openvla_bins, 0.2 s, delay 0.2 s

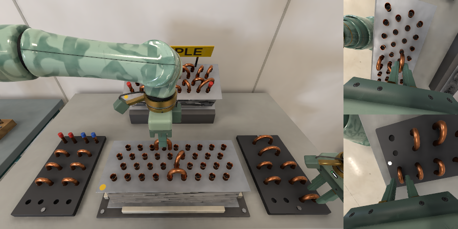R 418 226 444, 0 76 65, -1 -65 76, 26. L -24 69 421, 0 76 66, -1 -66 76, 12. Base. Head 0 41. Camera 526, 0 -76 -65

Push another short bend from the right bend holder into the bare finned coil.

128 131 131 128 128 128 61 128 135 133 128 128 128 0 128 128 128 128 128
